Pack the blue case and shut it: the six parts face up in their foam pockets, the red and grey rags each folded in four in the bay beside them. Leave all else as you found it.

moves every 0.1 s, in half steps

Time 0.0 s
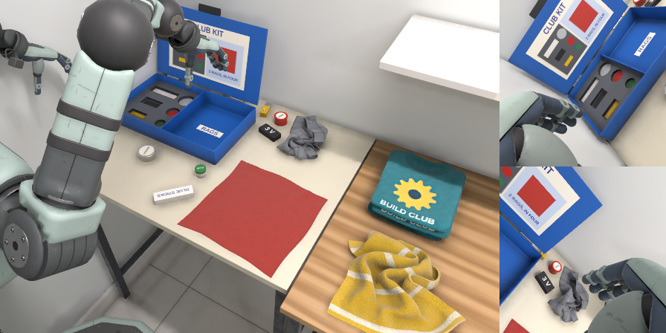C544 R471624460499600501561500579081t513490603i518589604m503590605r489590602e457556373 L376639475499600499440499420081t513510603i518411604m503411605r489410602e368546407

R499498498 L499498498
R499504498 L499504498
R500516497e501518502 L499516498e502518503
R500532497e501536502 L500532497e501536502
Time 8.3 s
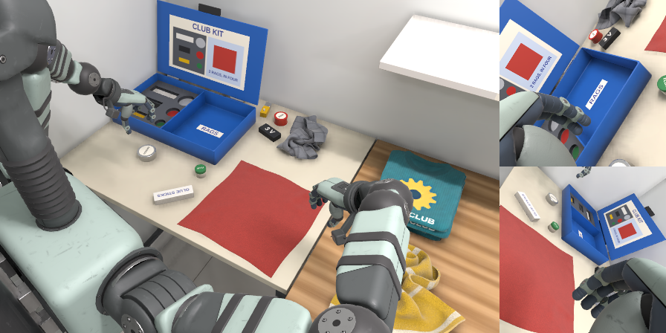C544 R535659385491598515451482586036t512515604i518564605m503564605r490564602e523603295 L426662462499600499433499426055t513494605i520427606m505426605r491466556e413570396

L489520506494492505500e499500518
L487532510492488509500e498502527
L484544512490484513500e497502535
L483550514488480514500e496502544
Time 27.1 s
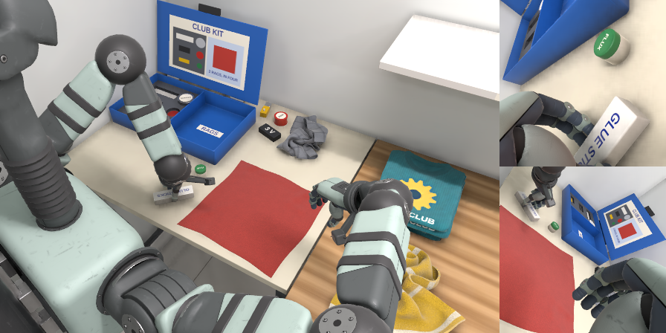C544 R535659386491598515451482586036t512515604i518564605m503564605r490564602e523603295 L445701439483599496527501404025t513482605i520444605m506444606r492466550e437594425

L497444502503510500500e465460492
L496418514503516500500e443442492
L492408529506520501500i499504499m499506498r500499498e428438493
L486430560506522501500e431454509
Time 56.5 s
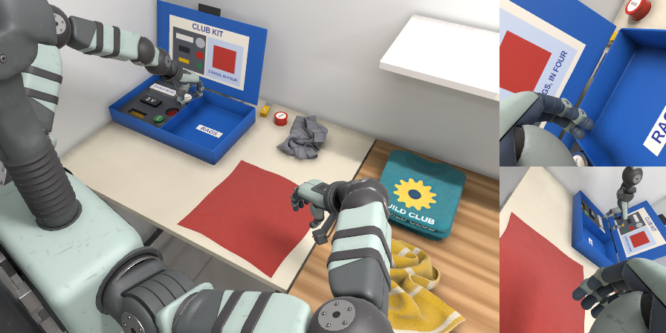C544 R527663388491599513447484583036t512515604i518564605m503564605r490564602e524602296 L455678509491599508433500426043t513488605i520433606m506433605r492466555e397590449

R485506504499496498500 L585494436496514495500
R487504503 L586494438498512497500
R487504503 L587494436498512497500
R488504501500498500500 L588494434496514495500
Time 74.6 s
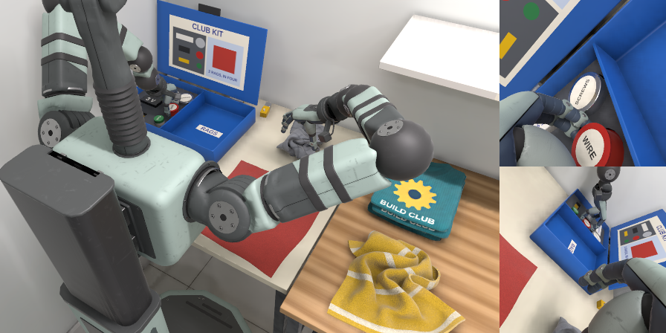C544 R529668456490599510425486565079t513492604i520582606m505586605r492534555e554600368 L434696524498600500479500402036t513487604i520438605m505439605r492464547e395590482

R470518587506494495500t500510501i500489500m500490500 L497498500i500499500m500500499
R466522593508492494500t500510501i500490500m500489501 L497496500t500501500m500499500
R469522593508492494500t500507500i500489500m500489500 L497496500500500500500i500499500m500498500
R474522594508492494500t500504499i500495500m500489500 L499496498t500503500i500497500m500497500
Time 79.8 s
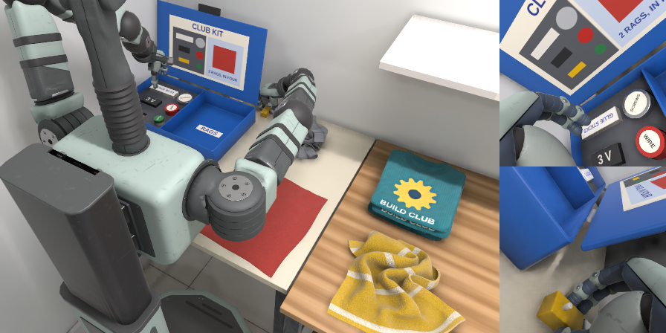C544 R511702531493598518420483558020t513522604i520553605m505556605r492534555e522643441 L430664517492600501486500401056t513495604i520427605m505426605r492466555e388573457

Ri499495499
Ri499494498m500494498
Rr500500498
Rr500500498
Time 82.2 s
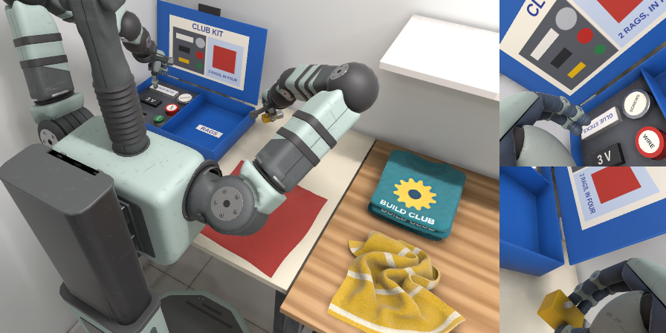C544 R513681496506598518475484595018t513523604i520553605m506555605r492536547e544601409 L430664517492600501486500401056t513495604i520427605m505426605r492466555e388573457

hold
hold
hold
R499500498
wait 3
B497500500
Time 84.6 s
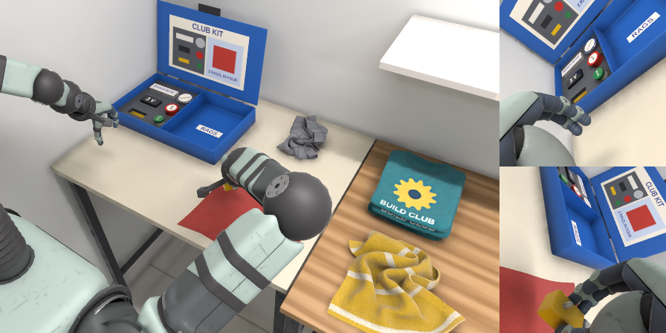C544 R488681430507598517479484597018t513523604i520553605m506555605r492536547e514601342 L406663456492600502481500402056t513495604i520427605m505426605r492466555e361573399

hold
hold
hold
hold
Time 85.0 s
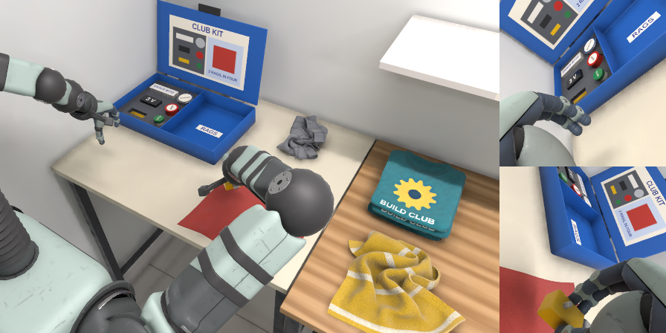C544 R488681431507598517479484597018t513523604i520553605m506555605r492536547e514601342 L406664456492600501481500402056t513495604i520427605m505426605r492466555e361573399

hold
hold
R479506512500508500500
R453514524500516500500
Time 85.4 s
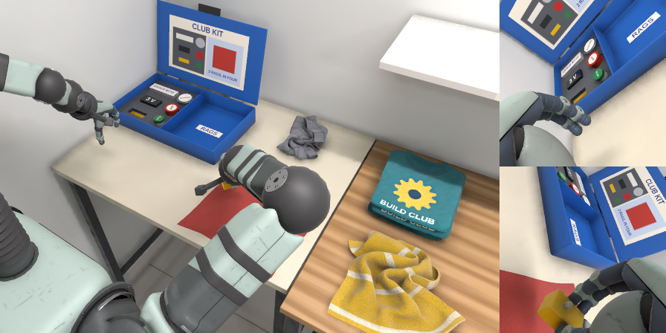C544 R485682432507598517483484597018t513523604i520553605m506555605r492536547e513601344 L407664456492600501481500402056t513495604i520427605m505426605r492466555e361573399

R427520540502526499500
R415524547502530499500
R408528552502532499500
R413528551502532499500e400530589
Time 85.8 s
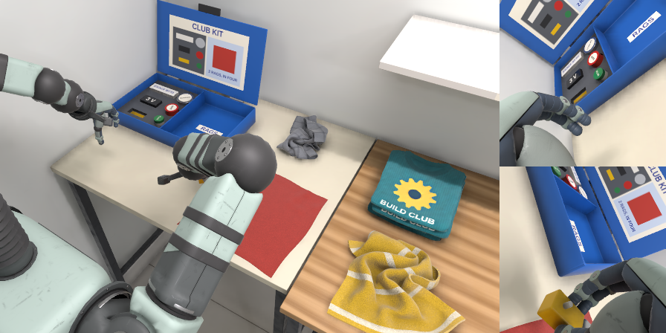C544 R468688443511598515504484599018t513523604i520553605m506555605r492536547e497601361 L406664456492600501481500402056t513495604i520427605m505426605r492466555e361573398

R419532546503530500500
R434538536503524500500
R455548523502514499500
R477550513500506500500
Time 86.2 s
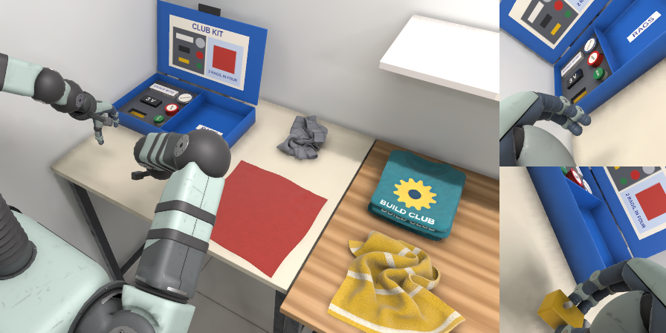C544 R455697450514598514518483597018t513523604i520553605m506555605r492536547e479610375 L406664457492600501481500402056t513495604i520427605m505426605r492466555e361573399

R492544503
R500530500
R500514497
R500504497
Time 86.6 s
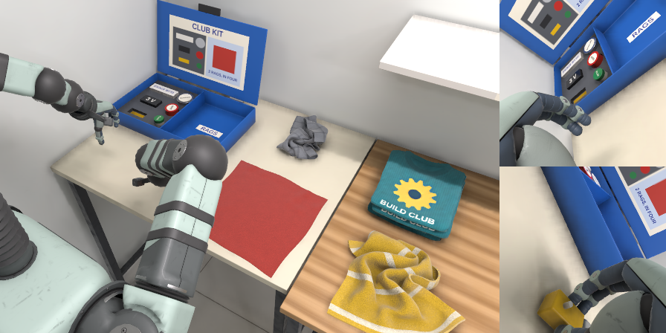C544 R455702450513598514518484597018t513523604i520553605m506555605r492536547e477615377 L406664456492600501481500402056t513495604i520427605m505426605r492466555e361573399

hold
hold
L500498497
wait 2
R503498498
hold
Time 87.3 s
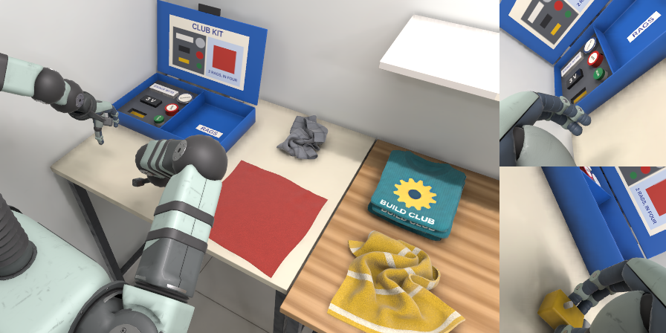C544 R455703450513598514518484597018t513523604i520553605m506555605r492536547e477615377 L406664456492600501481500402056t513495604i520427605m505426605r492466555e361573399

hold
hold
Rt500505499i500497499m499497499 Lt500496500i500504500m500504500
R500496497t499500500i500499500m500499500 Lt500495500i500506500m500505500
Rt500499500i500501500m500501500 Lt500495500m500505500
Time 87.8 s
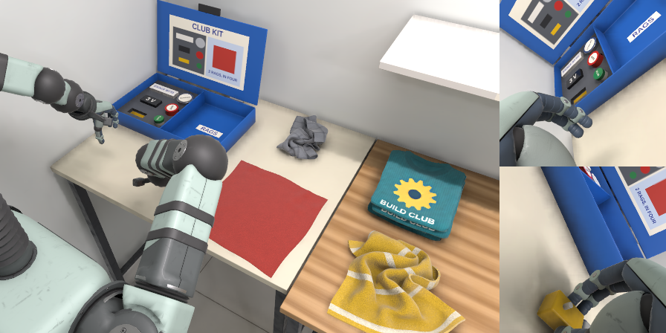C544 R455702450513598514518484597020t513521604i520553605m505555605r492536547e477615377 L406664456492600501481500402049t513492604i520431605m505430606r492466555e361573399

R500496497 Lt500495500i500504500m500505500
R500496497t501500500i500502500m500501500 Lt500499500i499501500m500501500
R500490497t500499500i500502500m500502500 Lt500495500i499503500m500503499r500500499
R502470496t500495500i500505500m500505500 Lt500499500i500501500m500501500r500500501
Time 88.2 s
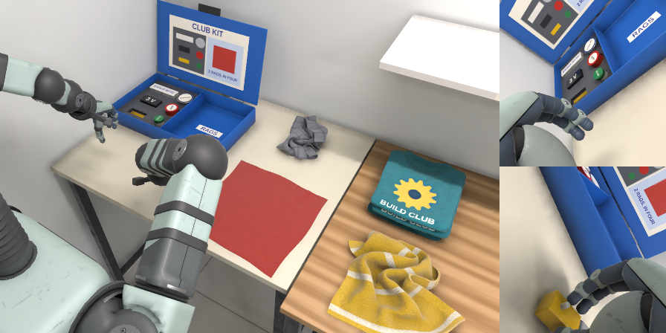C544 R455701450513598514518484597023t513520604i520555605m505557605r492536547e477614377 L406664456492600501481500402041t513488605i520434605m505434605r492466555e361573399

R505448493i500507500m500505500r500499504 Lt500499500r500500501
R514434492m500504500 Lt500499500
R528432491t500499500r500499504 Lt500499500
R559446487500500503500r500499505
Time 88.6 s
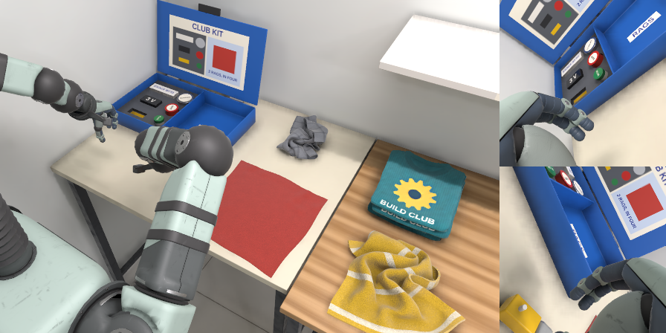C544 R459688449513598514518483597033t513516604i520562605m506562605r492534551e480606373 L406664456492600501481500402040t513487605i520434605m505434606r492466556e361573399

R587464485497502505500e572482459 L505500496
R609480483494502505500r500500504 L521508494r500500499
R613486482494502505500r500500502 L539516492501498502500
R613488482495504507500 L555524490501496504500
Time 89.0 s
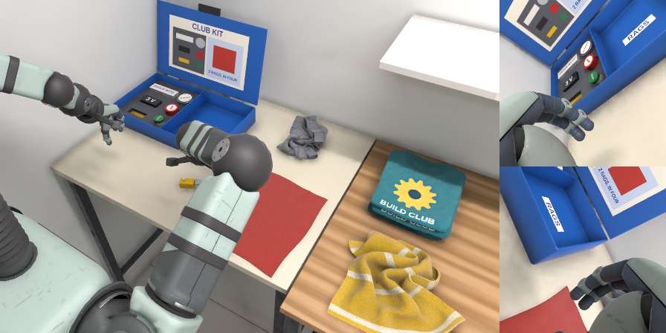C544 R481684446510599510520488597033t513516604i520562605m506562605r492534555e495603363 L411666456491600502482500402040t513487605i520434605m505434606r492466555e366573400

R613488482495504507500 L571532487501494504500
R613488482495502507500 L580536485
R613488482495502504500 L580536485500496503500
R612488484495504504500 L577536485501496504500
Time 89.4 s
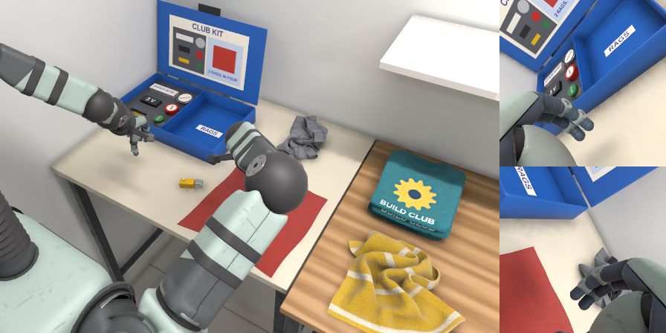C544 R505682443507600506522492597033t513516604i520562605m506562605r492534555e507603354 L427674453488599501485500401040t513487605i520434605m505434606r492466555e385576402

R610488482495504507500 L579538484501494504500
R610488482495502507500e536522474 L580536485501494504500
R612488484495502504500e531524481 L579536487
R610490485495502504500 L576536486500496503500
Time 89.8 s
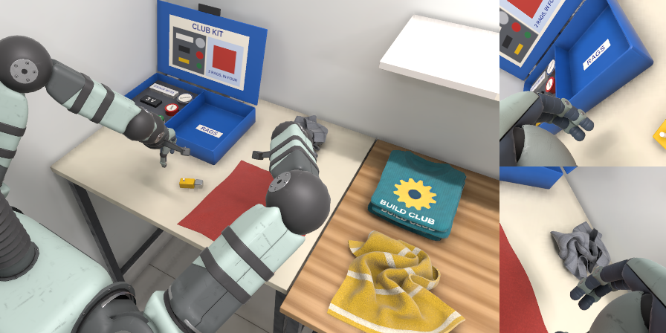C544 R529680439503600503524497597033t513516604i520562605m506562605r492534555e514607348 L444682451485599502488500401040t513487605i520434605m505434606r492466555e404583402

R604490484494504505500 L569534487501496504500
R584490487 L554526491
R561492490498502504500 L536518494501498502500
R531492494 L515508496
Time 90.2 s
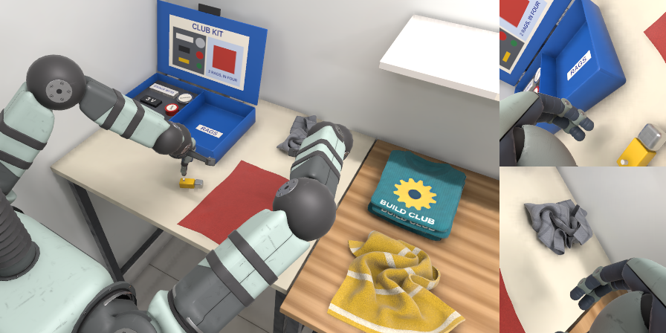C544 R546678437499600500526500597033t513517604i520562605m506562605r492534555e517610348 L455687449482598502491500400040t513487605i520434605m505434606r492466555e416591401

L503502498
hold
hold
hold
hold
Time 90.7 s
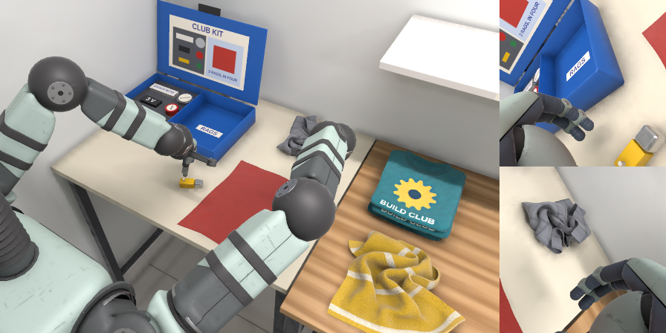C544 R546678437500600500526500597033t513517604i520562605m506562605r492534555e517611348 L455687449482598502491500400040t513487605i520434605m505434606r492466555e417592400

R496500501 L496498501
R493500501
hold
hold
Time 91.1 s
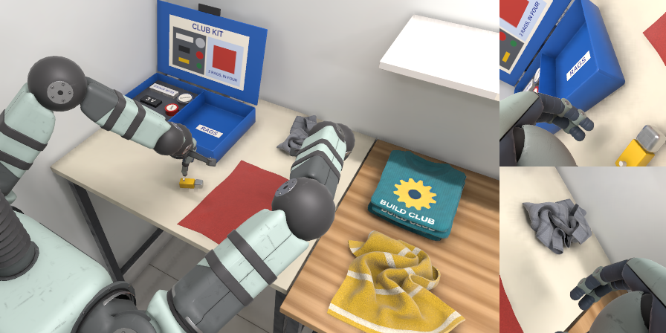C544 R546678437500600500526500597033t513517604i520562605m506562605r492534555e517611348 L455687449482598502491500400040t513487605i520434605m505434606r492466555e417591401

hold
L497520500t500499500i500501500m500502500
L496542501t500497500
L496556501500498500500t500492499i499504500m500504499r500500499
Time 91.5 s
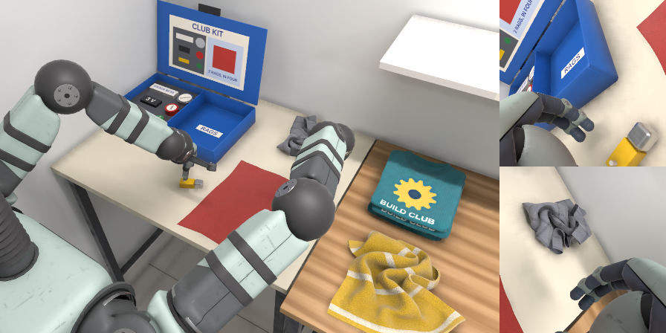C544 R546678437500600500526500597033t513517604i520562605m506562605r492534555e517611348 L455692449482598502491500400037t513485604i520435605m505436605r492466555e418594402

L497556500t500499500i500501500m500501500r500500501e515544529
L497548500r500500501e509542534
L497536500e505534526
L497518500
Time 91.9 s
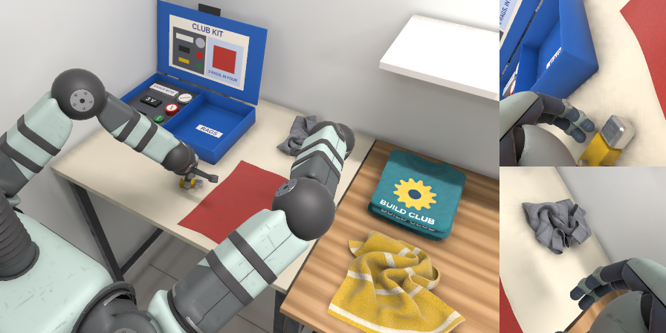C544 R546678437500600500526500597033t513517604i520562605m506562605r492534555e517611348 L455702450482598501492500400036t513484604i520436605m505437605r492466556e421601407

L496506498
hold
hold
R497498500 Lt500498500i500502500m500502500
Lt500495500i500505500m500505500
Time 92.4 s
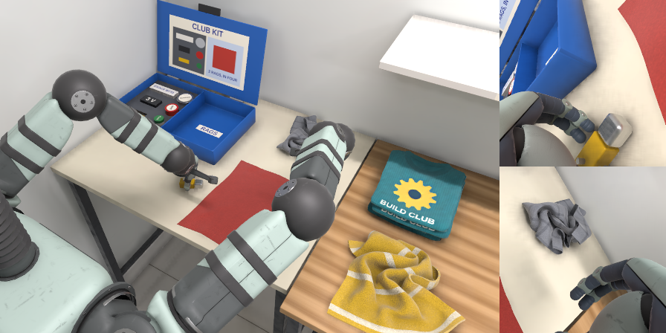C544 R546678437500600500526500597033t513516604i520562605m506562605r492534555e516611348 L455702450482598502492500400034t513484604i520437605m505438605r492466556e421602408

Lm500505500
Lt500496500i500505500m500505500
Lt500496500i500505500m500505500
Lt500496500i500505500m500505500
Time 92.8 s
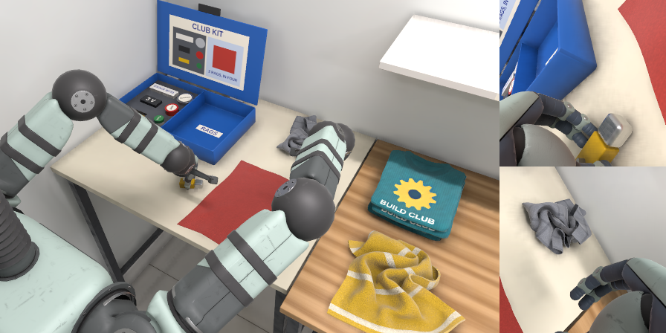C544 R546678437500600500526500597033t513516604i520562605m506562605r492534555e516611348 L455702450482598502492500400022t513479605i520444605m505444606r492466556e421602407

Lt500496500i500505500m500505500
Lt499500500i500505500m500506500
Lt500498499i500501499m500501499
Lt500492498i499502499m500502498r500500499
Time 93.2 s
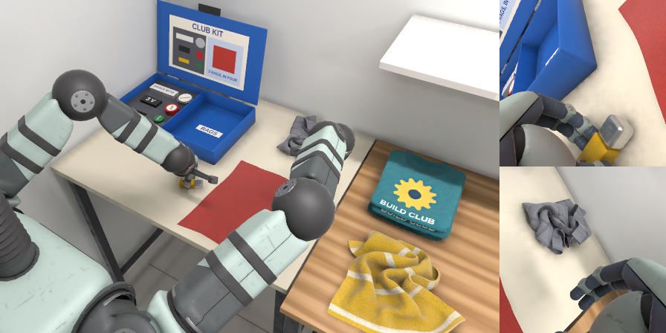C544 R546678437500600500526500597033t513517604i520562605m506562605r492534555e516611348 L455702450482598502492500400020t513479605i520447605m505447606r492466556e421602407

Lt501487497i499502499m500503498r500500497
Lt501487497i499504499m500505498
Li499505499m500506498
Li499506499r500500498
Lr500500498
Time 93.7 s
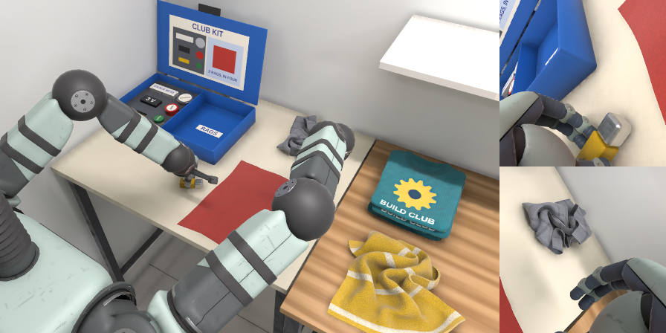C544 R546678437500600500526500597033t513517604i520562605m506562605r492534555e516611348 L455702450482598502492500400018t513476604i519446606m505446605r492466552e421602407

Lr500500498
hold
L499494498r500500498
L499472498502502499500
L497446500504506499500
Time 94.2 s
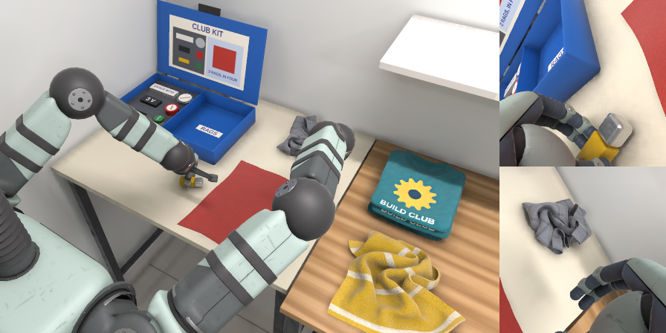C544 R546678437500600500526500597033t513517604i520562605m506562605r492534555e516611348 L455698450483598503491501400018t513477604i519446606m505446605r492466549e420601407

L491418507507510499500r500499498
L482410519508514501500
L466428544508516501500
L449456568508516501500
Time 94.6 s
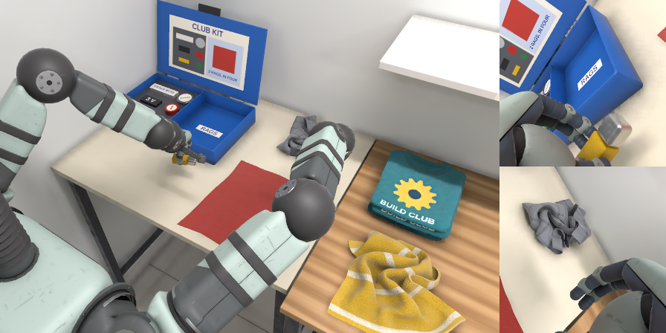C544 R546678437500600500526500597033t513517604i520562605m506562605r492534555e516611348 L450683456483598510480507402018t513477604i519446606m505446605r492465548e412590404

L439482584508514501500r500499499
L436494591508512501500
L435498589508512501500
L435498589508512501500
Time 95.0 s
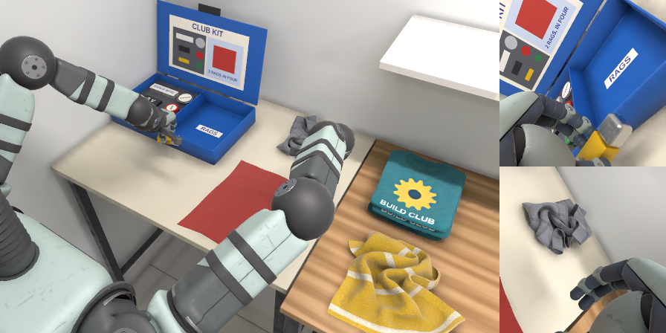C544 R546678437500600500526500597033t513516604i520562605m506562605r492534555e516611348 L438682475483597517471511405018t513477604i519446606m505446605r492464547e401588412

L436498586508512501500
L435498589508512501500
L437498588508512501500
L437498588507512499500
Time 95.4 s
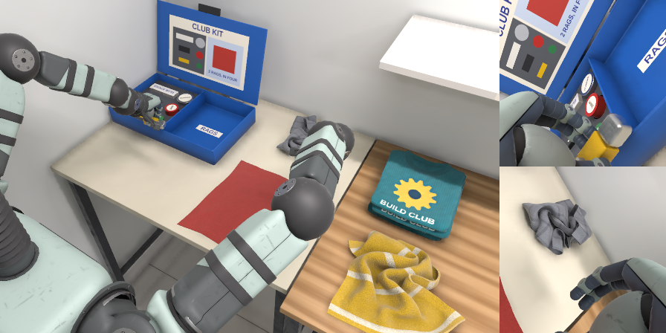C544 R546678437500600500526500597033t513517604i520562605m506562605r492534555e516611348 L425682494484596523463516408018t513477604i519446606m505446605r492464547e390591420

L436498586508512501500
L436498586508512501500
L437498588508514501500
L439502584508512501500
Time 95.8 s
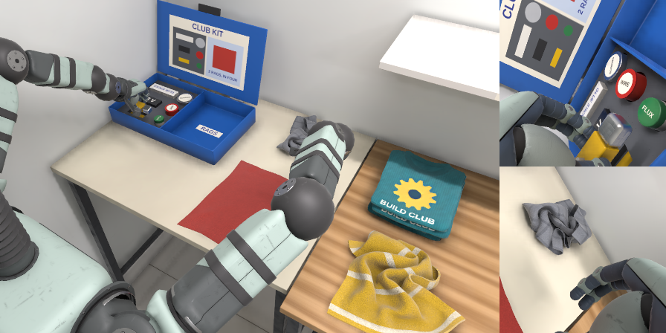C544 R545678437500600500526500597033t513517604i520562605m506562605r492534555e516611348 L412682512486595529454520413018t513477604i519446606m505446605r492464547e380597427

L446514573508510501500
L458528556506508501500
L476538531503506500500
L490540510
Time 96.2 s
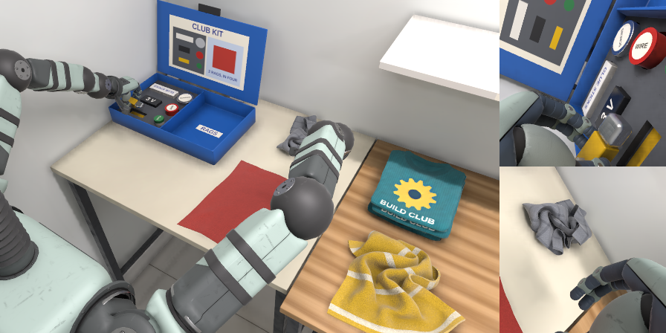C544 R545678437500600500526500597033t513516604i520562605m506562605r492534555e516611348 L405688523487594533450522416018t513477604i519446606m505446605r492464547e375606433

L499524498
hold
hold
L499500496
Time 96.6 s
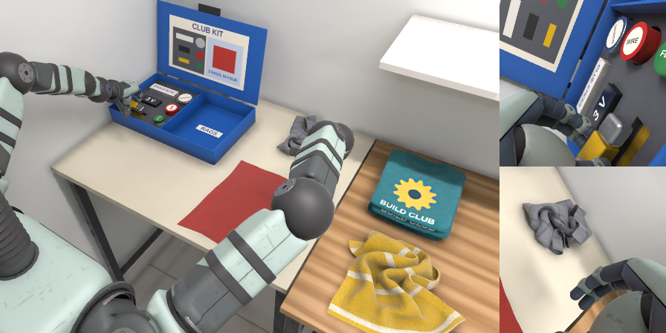C544 R545678437500600500526500597033t513517604i520562605m506562605r492534555e516611348 L405691523487593533450523416018t513477604i519446606m505446605r492464547e376608434

hold
L497508500
L496512501500498500500
L496514501
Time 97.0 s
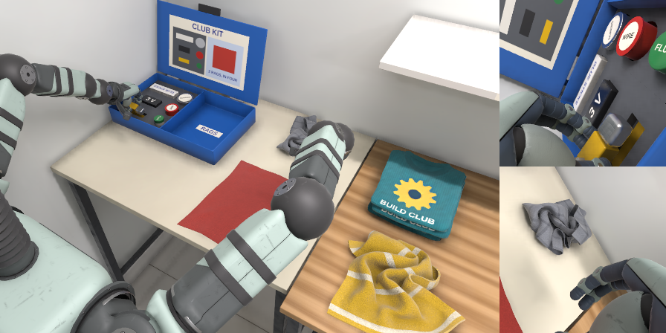C544 R545678437500600500526500597033t513516604i520562605m506562605r492534555e516611348 L404693523487594533451522416018t513477604i519446606m505446605r492464547e376609435

L499510498
L503506490
L504500486500500497500
L501500489495502491500e479508506
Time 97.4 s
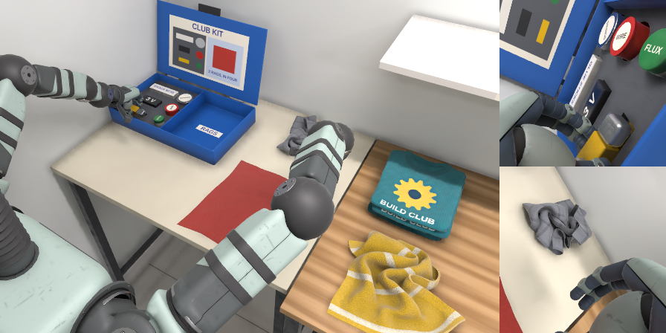C544 R545678437500600500526500597033t513516604i520562605m506562605r492534555e516611348 L405694522488594533451523416018t513477604i519446606m505446605r492464547e376610435

L495504497488502484500e471516508
L495506504481502492500
L498506504475500507500
L502504506472500517500
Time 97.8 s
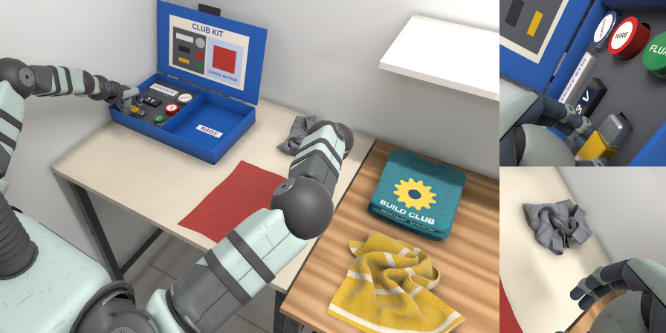C544 R545678437500600500526500597033t513517604i520562605m506562605r492534555e517611348 L405695523490598519451512414018t512476604i520446606m505446605r492464547e374612436

L502502506474500515500
L501500504483500508500
hold
hold
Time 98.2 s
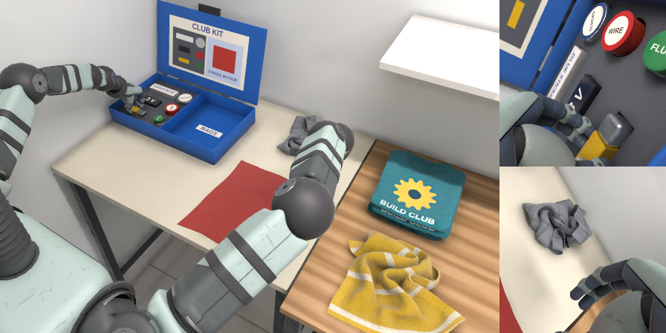C544 R545678437500600500526500597033t513517604i520562605m506562605r492534555e516611348 L405696523485598509450500413018t513476604i520446606m505446605r492464547e378616437

L499498498501500502500
hold
hold
hold
Rt500497501i500504501m500502500r500500501
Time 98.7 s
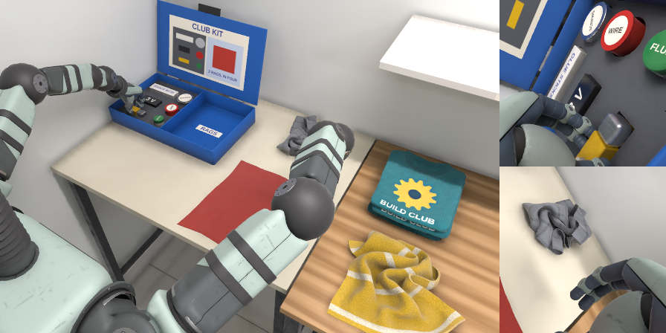C544 R546678437500600500526500597033t513517604i520562605m506562605r492534555e516611348 L405696524484598509450500413018t513476604i520446606m505446605r492464547e379616437

Rt500489501i499513501m499509501r500499511
Rt500480500i498520500m499518501r499510534
Rt500478498i498519498m498521500r497537544
Rt500483498m499518499r498551533
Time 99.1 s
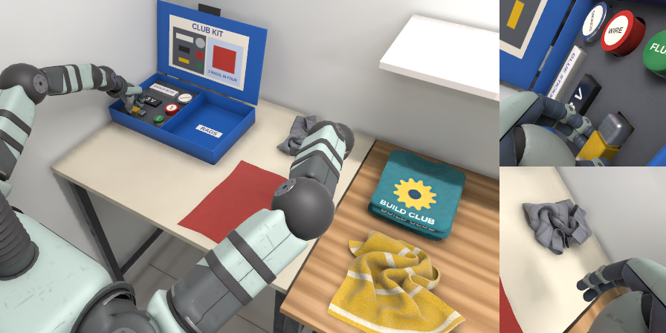C544 R545678437500600500526500597069t513499605i518581606m504579607r490543590e516611348 L405696524484598509450500413018t513476604i519446606m505446605r492464547e379616437

Ri499508498r499542513
Rr500524500
Rr500511498
hold
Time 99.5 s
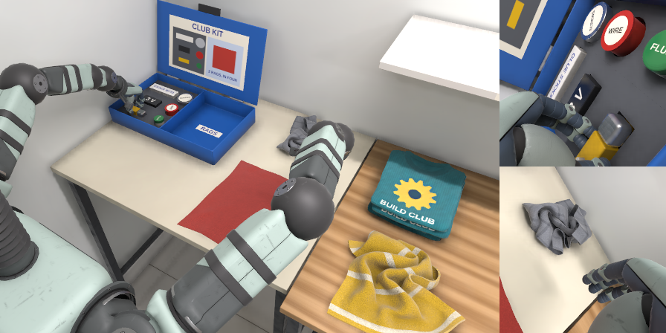C544 R545678437500600500526500597081t513489603i517589604m504589606r489587603e516611348 L405696524484598509450500413018t513476604i519446606m505446605r492464547e379616437

hold
hold
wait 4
Rt500506501i500496501r500499500 Lt500491498i500505498m499505498
Rt500509502i500491502m500496500r500495500 Lt500496499i500502499m500502499
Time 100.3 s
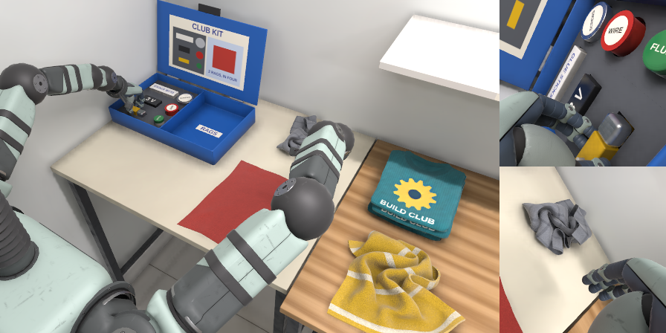C544 R545678437500600500526500597081t513493604i517587605m504589606r489589602e517611348 L405696524484598509450500413018t513477605i520446605m505446605r492464547e379616437

R498500497t500511501i500488501m500493500r500492500 L498496497t500500499i500499500m501500500
Rt500511500i500488500m500490499r500490500 L498494497t500501500m500499500
R498500497t500511500i500489500m500489500r500489500 Li500499500m500499500
Rt500510500i500490500m499489500r500489500 L500490497t500501500i500499500m500499500
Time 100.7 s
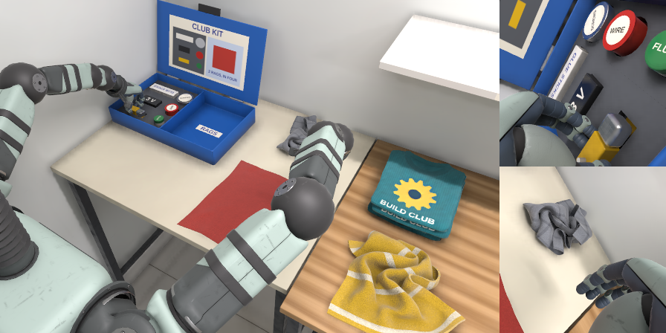C544 R545678437500600500526500597055t513506605i517572605m504577605r489576602e517611348 L404695524484598509450500413021t513479605i520445606m505445606r492464547e379616437

R498500497t500510500i500490500m499489500r500489500 L500470497t500502500i500497500m500498500
R498500497t500505500i500495500m500489500r500489500 L503444495t500505500i500493500m500494500r500501502
R498500497t500504500i500495500m500493500r500495500 L522428483499502498500t500503500i500494500r500501504
R498500497t500503500m500495500r500495500 L547426469498506497500t500502500i500497500r500501506
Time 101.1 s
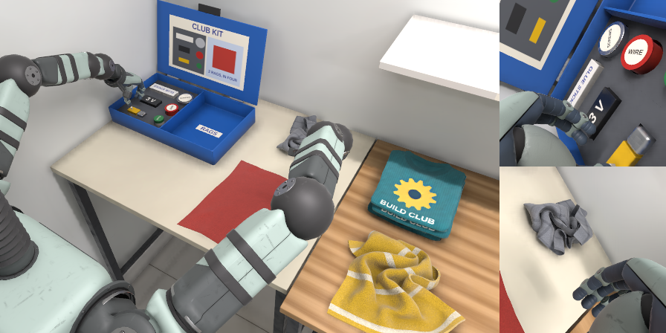C544 R545679437500600500526500597038t513513605i517563605m503565605r489565602e517611348 L408684522485599509449500414030t513482604i520439606m505439606r492465550e379610435

Rt500503500m500496500 L571450454498508497500
R498502497t500501500m500499500 L585480446498510497500r500501504
Rt500506499i500496499m500498499 L592496443495512497500
Rt500500499i500499500m501500500 L595500440495512497500r500500502
